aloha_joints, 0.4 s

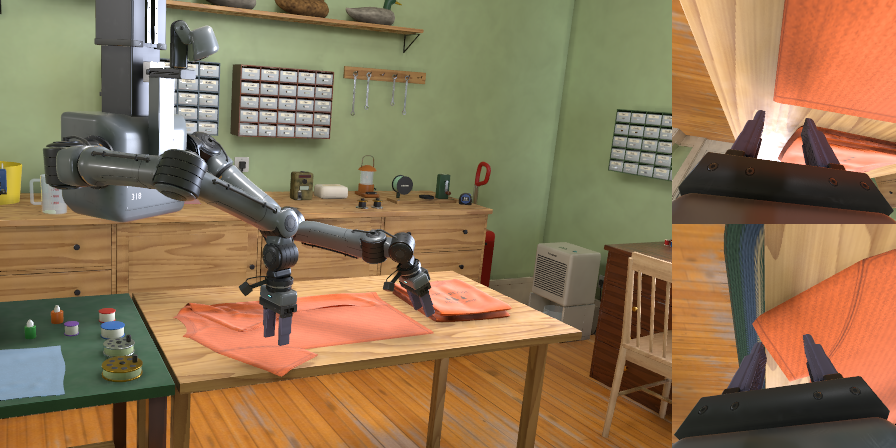R joints 95 5 -119 81 -62 9 101, 499 -17 77, 0 0 -100, -92 40 0, 53. L joints 49 13 -11 44 13 -75 40, 726 432 76, 27 35 -89, -79 61 0, 52. Torso joints 428. Base. Camera 1309 -1369 692, -43 88 -20, 89 45 7
[0.855, 0.235, -0.195, 0.764, 0.219, -1.301, 0.694, 0.55, 1.661, 0.089, -2.072, 1.419, -1.090, 0.160, 1.755, 0.56, 0.428, 0.000, 0.000, 0.000]

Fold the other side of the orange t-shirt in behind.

[0.856, 0.231, -0.194, 0.740, 0.217, -1.278, 0.698, 0.52, 1.643, 0.086, -2.079, 1.409, -1.081, 0.149, 1.750, 0.53, 0.428, 0.000, 0.000, 0.000]
